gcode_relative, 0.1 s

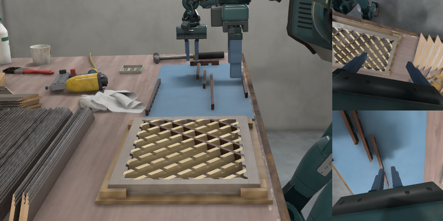R 439 -545 71, 0 0 -100, 100 -1 0, 20. L 328 420 266, 0 -1 -100, 1 100 -1, 110. Base. Camera 380 1494 516, 8 -95 -30, -100 -7 -4

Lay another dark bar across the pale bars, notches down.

T1 G91 G1 X-4.5 Y-0.7 Z-7.5
